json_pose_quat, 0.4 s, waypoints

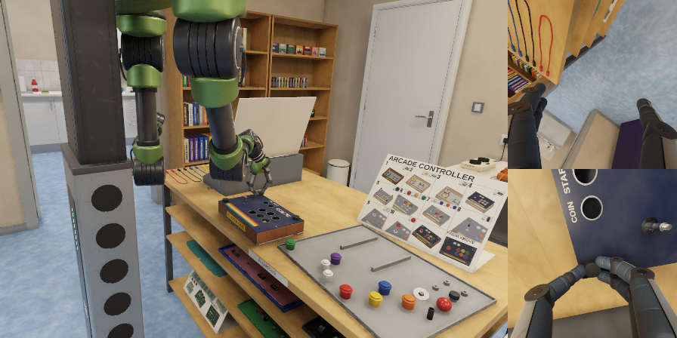R 525 193 876, -1 1 -100, -99 16 1, 13, tips 0 -17 144, 12 13 145, -12 13 145. L 165 596 941, 16 53 -83, -85 -36 -39, 126, tips 0 75 145, 12 -74 147, -12 -74 147. Base. Camera -236 -837 1366, 55 78 -29, 82 -57 4
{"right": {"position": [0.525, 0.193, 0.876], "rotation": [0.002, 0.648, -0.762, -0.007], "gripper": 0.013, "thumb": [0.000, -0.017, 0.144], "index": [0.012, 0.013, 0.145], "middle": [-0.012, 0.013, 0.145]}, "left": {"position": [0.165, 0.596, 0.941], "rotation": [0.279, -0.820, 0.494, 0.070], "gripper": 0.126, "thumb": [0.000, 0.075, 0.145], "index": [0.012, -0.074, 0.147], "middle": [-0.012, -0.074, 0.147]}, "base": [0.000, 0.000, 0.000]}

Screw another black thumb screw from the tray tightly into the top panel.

{"right": {"position": [0.525, 0.192, 0.877], "rotation": [-0.002, 0.220, -0.976, -0.001], "gripper": 0.000, "thumb": [0.000, -0.008, 0.141], "index": [0.012, 0.007, 0.143], "middle": [-0.012, 0.007, 0.143]}, "left": {"position": [0.166, 0.595, 0.941], "rotation": [0.280, -0.820, 0.494, 0.070]}}
